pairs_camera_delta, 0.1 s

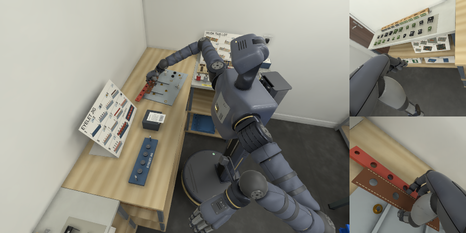R -186 -262 1422, -2 66 75, -96 -22 17, 23, tips 15 20 124, 15 72 126, 6 45 63, -10 43 56, -22 42 51. L 108 334 605, -2 65 76, 91 -31 29, 96, tips 15 12 123, 21 -106 124, 4 -106 125, -13 -107 122, -28 -104 102. Base. Camera 990, 2 -65 -76

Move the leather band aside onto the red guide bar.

R: position x=-36 y=+7 z=-2 rotation rx=+0.4 ry=+1.6 rz=+2.3 grip=-16 thumb thumb_x=+1 thumb_y=+12 thumb_z=-2 index index_x=+2 index_y=-12 index_z=-2 middle middle_x=+0 middle_y=+0 middle_z=+1 ring ring_x=+0 ring_y=+0 ring_z=+0 little little_x=+0 little_y=+0 little_z=+0 | L: position x=+0 y=+0 z=+0 | base forward=+0 left=+0 turn_left=+0.0
